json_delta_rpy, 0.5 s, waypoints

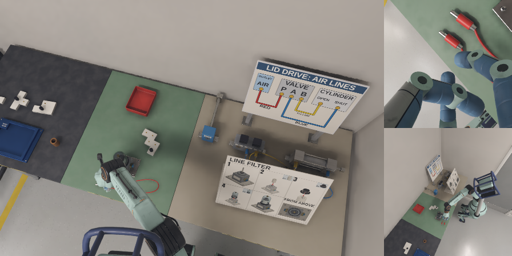R 296 535 94, -9 41 -91, 20 -89 -42, 26, tips 0 29 102, 15 8 146, -15 9 147. Base. Camera 134 66 1408, 37 11 -92, 28 -96 0

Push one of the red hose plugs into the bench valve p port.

{"arm": {"position": {"x": -2.0, "y": 5.7, "z": -17.1}, "thumb": {"thumb_x": 0.0, "thumb_y": -0.1, "thumb_z": -0.7}, "index": {"index_x": -0.1, "index_y": 0.0, "index_z": 0.0}, "middle": {"middle_x": 0.1, "middle_y": 0.0, "middle_z": 0.0}}}
